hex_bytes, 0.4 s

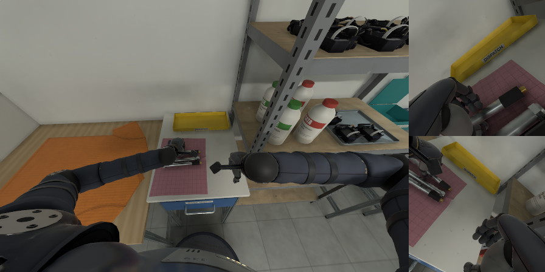R 113 489 239, 0 100 -10, -3 10 99, 42, tips 15 19 124, 21 75 125, 4 75 126, -12 75 122, -28 77 109. L -119 608 427, 4 98 20, 0 20 -98, 24, tips 15 -27 124, 21 -65 126, 4 -66 125, -13 -66 122, -28 -70 109. Base. Camera 632, 0 75 66, 100 0 0

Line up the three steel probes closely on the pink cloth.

80080080080080080091E8008008008008008008008008008008008008008008007F981A8407E38007FFD958017E78018008037F580084F8018008618017FE85C801800800800
